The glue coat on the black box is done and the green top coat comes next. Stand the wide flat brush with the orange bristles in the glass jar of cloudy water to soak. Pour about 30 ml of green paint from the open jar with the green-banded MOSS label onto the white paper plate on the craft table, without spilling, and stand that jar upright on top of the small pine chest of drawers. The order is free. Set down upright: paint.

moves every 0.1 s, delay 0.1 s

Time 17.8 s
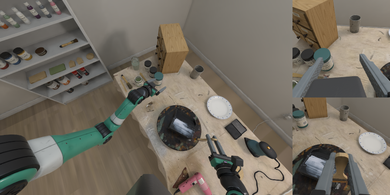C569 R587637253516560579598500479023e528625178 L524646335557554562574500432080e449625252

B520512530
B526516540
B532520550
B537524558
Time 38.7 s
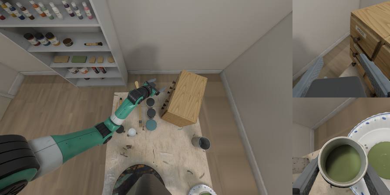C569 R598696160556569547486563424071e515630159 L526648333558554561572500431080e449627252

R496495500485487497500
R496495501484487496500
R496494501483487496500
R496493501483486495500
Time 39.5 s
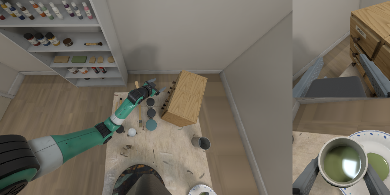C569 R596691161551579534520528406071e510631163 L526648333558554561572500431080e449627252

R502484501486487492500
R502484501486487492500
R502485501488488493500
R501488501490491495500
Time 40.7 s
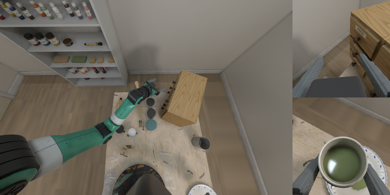C569 R596681166553580528546500411071e505631165 L526648333558554561572500431080e449627252

R489470556501482500500
R488468560501481500500
R488467561501481500500
R488466561501481499500
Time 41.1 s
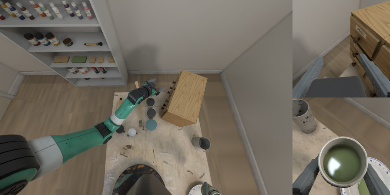C569 R591670188545580539566500425071e505631166 L526648333558554561572500431080e449627252

R488467559501481500500
R488469557501481500500
R488469558501481500500
R487468559501481500500
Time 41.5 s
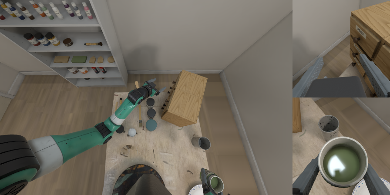C569 R587659208536580549581500441071e511631167 L526648333558554561572500431080e449627252

R487467560501481500500
R487466560500481500500
R487466560500481500500
R487466560501481500500
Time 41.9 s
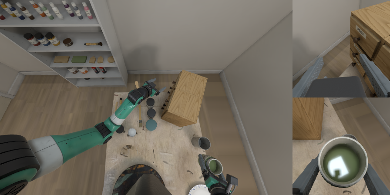C569 R583649226526580555591499458071e522629173 L526648333558554561572500431080e449627252

R487467560501480501500
R487467560501481501500
R487468560500481500500
R486471559500483500500
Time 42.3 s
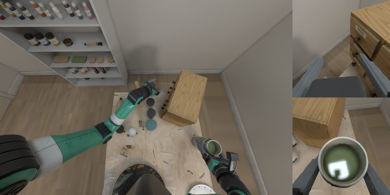C569 R578637248512580559598500481071e533623186 L526648333558554561572500431080e449627252

R486479559501484500500
R487487560501487500500
R488494560501489500500
R488496560501490500500
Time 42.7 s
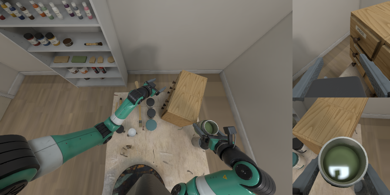C569 R573631269500580561600500499071e539614199 L526648333558554561572500431080e449627252

R488498560501491500500
R488499560501491499500
R489500558500492499500
R490500554500492499500
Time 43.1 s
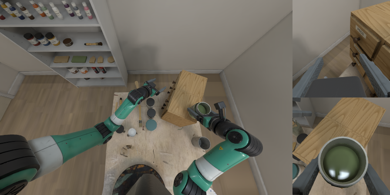C569 R568630290493579560599500511071e540605211 L526648333558554561572500431080e449627252

R491502548500493500500
R493506541501494500500
R495512528501496500500
R498516515
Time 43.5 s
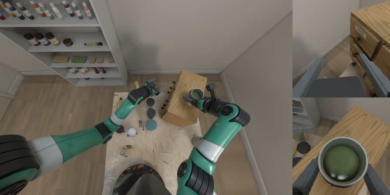C569 R565632308487579559598500520071e541593221 L526648333558554561572500431080e449627252

R500517505
R502514501
R502510500
R501506500
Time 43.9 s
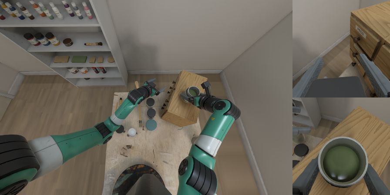C569 R565638309487579560598500521071e541592221 L526648333558554561572500431080e449627252

R501503500
R500501500
hold
hold
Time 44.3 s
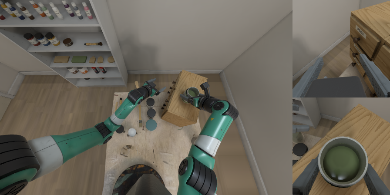C569 R565638309487579560598500521071e541592221 L526648333558554561572500431080e449627252

R500501500500500500510
hold
hold
hold
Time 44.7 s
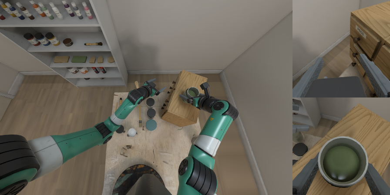C569 R565639309487579559598500521080e541592221 L526648333558554561572500431080e449627252

R500498498
R501495496
R502490492
R503484488
